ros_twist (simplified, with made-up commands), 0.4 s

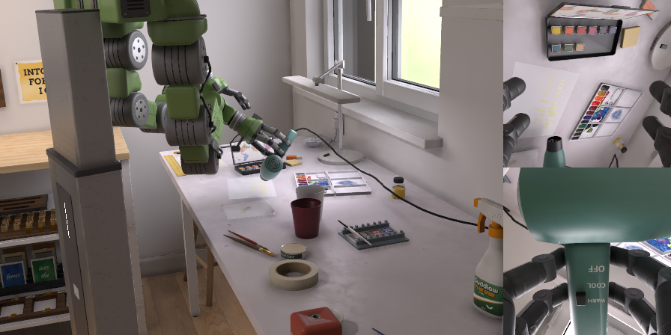R 509 51 152, 63 -55 -56, 27 82 -50, 29, tips 18 -22 146, 18 23 146, -18 23 146, -18 -22 146. L 517 381 208, 43 -27 -86, 89 -3 45, 109, tips 19 63 147, 18 -62 147, -18 -63 146, -18 63 147. Base. Camera -527 -1574 649, 48 84 -27, 86 -51 -5

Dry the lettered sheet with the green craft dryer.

right_twist: {linear: {x: 0.003, y: 0.004, z: 0.001}, angular: {x: 0.00, y: 0.00, z: 0.00}}
right_gripper: {position: 0.014}
right_thumb: {thumb_x: 0.000, thumb_y: 0.000, thumb_z: 0.000}
right_index: {index_x: 0.000, index_y: 0.000, index_z: 0.000}
right_middle: {middle_x: 0.000, middle_y: 0.000, middle_z: 0.000}
right_ring: {ring_x: 0.000, ring_y: 0.000, ring_z: 0.000}
left_twist: {linear: {x: 0.000, y: 0.000, z: 0.000}, angular: {x: 0.00, y: 0.00, z: 0.00}}
left_gripper: {position: 0.109}
left_thumb: {thumb_x: 0.000, thumb_y: 0.000, thumb_z: 0.000}
left_index: {index_x: 0.000, index_y: 0.000, index_z: 0.000}
left_middle: {middle_x: 0.000, middle_y: 0.000, middle_z: 0.000}
left_ring: {ring_x: 0.000, ring_y: 0.000, ring_z: 0.000}
cmd_vel: {linear: {x: 0.000, y: 0.000}, angular: {z: 0.000}}
